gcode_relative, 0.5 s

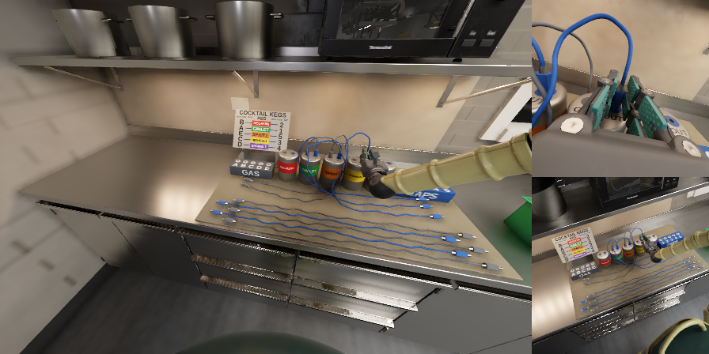R 906 -357 199, 100 -7 2, -7 -100 -1, 18. Base. Camera 135 11 603, 80 10 -59, 13 -99 0

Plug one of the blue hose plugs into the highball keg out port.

G91 G1 X0.9 Y-0.4 Z3.4 A0.0 B0.0 C0.0 S0.2
